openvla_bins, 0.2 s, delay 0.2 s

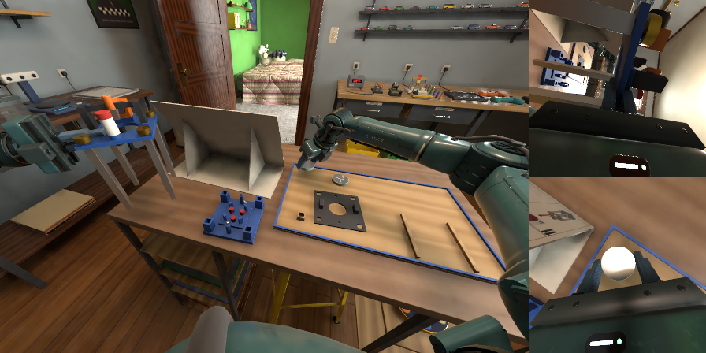R 155 -49 676, -21 48 85, 88 -29 38, 57. L -360 -87 403, 93 -23 28, -1 -78 -63, 8. Base. Head -13 38. Camera 434, 0 -79 -62

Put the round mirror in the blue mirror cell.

117 141 97 127 138 136 109 128 128 128 128 128 128 1 128 128 128 128 128
